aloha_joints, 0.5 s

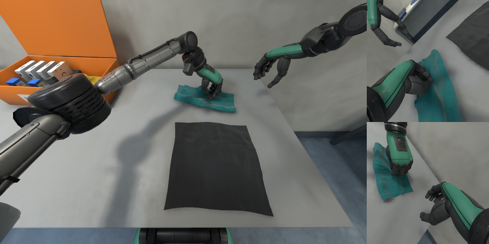R joints 89 70 -62 102 84 -68 5, 584 -293 103, -2 -1 -100, 90 43 -2, 42, tips 15 18 124, 21 75 125, 4 75 125, -13 75 121, -28 78 109. L joints 93 4 -74 54 100 -70 -53, 595 -109 14, 1 -1 -100, 9 100 -1, 0, tips 15 -50 120, 22 -55 125, 4 -53 124, -13 -53 122, -28 -55 109. Torso joints 142. Base. Head 0 38. Camera 198 0 368, 60 0 -80, 0 -100 0
[1.625, 0.075, -1.291, 0.935, 1.743, -1.222, -0.920, 0.00, 0.015, -0.050, 0.120, 0.022, -0.055, 0.125, 0.004, -0.053, 0.124, -0.013, -0.053, 0.122, -0.028, -0.055, 0.109, 1.549, 1.218, -1.077, 1.779, 1.466, -1.183, 0.089, 0.44, 0.015, 0.018, 0.124, 0.021, 0.075, 0.125, 0.004, 0.075, 0.125, -0.013, 0.075, 0.121, -0.028, 0.078, 0.109, 0.142, 0.000, 0.000, 0.000, -0.001, 0.665]

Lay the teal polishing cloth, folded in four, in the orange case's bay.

[1.644, 0.075, -1.284, 0.942, 1.742, -1.244, -0.902, 0.18, 0.015, -0.030, 0.125, 0.021, -0.064, 0.125, 0.004, -0.064, 0.125, -0.013, -0.064, 0.122, -0.028, -0.066, 0.109, 1.549, 1.218, -1.078, 1.779, 1.466, -1.183, 0.089, 0.44, 0.015, 0.018, 0.124, 0.021, 0.075, 0.125, 0.004, 0.075, 0.125, -0.013, 0.075, 0.121, -0.028, 0.078, 0.109, 0.142, 0.000, 0.000, 0.000, 0.001, 0.665]
